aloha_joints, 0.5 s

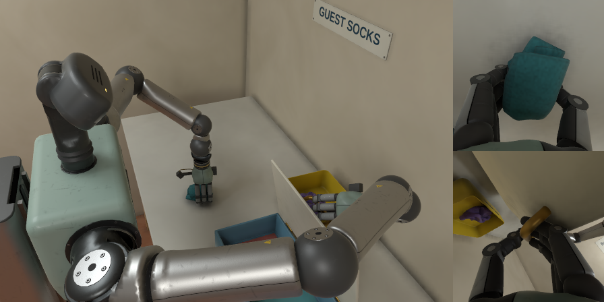R joints 108 27 -120 68 -39 70 -9, 608 -57 301, -33 72 -61, -88 0 47, 2, tips 0 -11 145, 23 -3 143, 0 8 146, -23 7 146. L joints 96 70 -125 111 -62 -8 25, 413 405 18, 0 0 -100, 23 97 0, 41, tips 0 35 146, 23 -25 147, 0 -24 147, -23 -24 147. Torso joints 756. Base. Camera 135 -660 1017, 27 77 -58, 94 -34 -1
[1.667, 1.229, -2.173, 1.932, -1.073, -0.146, 0.429, 0.33, 0.000, 0.035, 0.146, 0.023, -0.025, 0.147, 0.000, -0.024, 0.147, -0.023, -0.024, 0.147, 1.879, 0.468, -2.087, 1.181, -0.681, 1.219, -0.161, 0.01, 0.000, -0.011, 0.145, 0.023, -0.003, 0.143, 0.000, 0.008, 0.146, -0.023, 0.007, 0.146, 0.756, 0.000, 0.000, 0.000]

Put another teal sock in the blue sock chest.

[1.666, 1.231, -2.174, 1.933, -1.072, -0.147, 0.428, 0.09, 0.000, 0.016, 0.141, 0.023, -0.013, 0.145, 0.000, -0.012, 0.145, -0.023, -0.013, 0.145, 1.887, 0.469, -2.088, 1.186, -0.683, 1.217, -0.160, 0.00, 0.000, 0.004, 0.136, 0.023, -0.003, 0.143, 0.000, 0.007, 0.146, -0.023, 0.006, 0.147, 0.756, 0.000, 0.000, 0.000]
